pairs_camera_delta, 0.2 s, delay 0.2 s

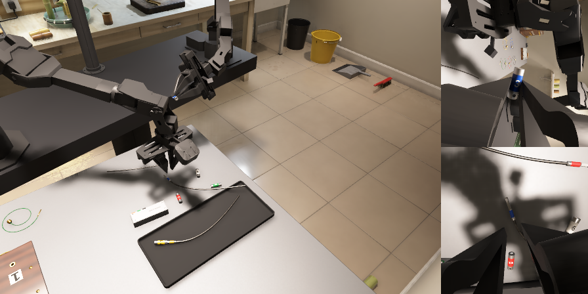R -141 59 839, 0 75 66, 72 -46 52, 17. L -122 -140 833, -66 67 -35, -42 -71 -57, 9. Camera 659, 1 -74 -67

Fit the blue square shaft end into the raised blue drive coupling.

R: position x=+0 y=+4 z=+4 rotation rx=+0.0 ry=-0.6 rz=-0.4 | L: rotation rx=+0.0 ry=+0.1 rz=+0.0 grip=-4
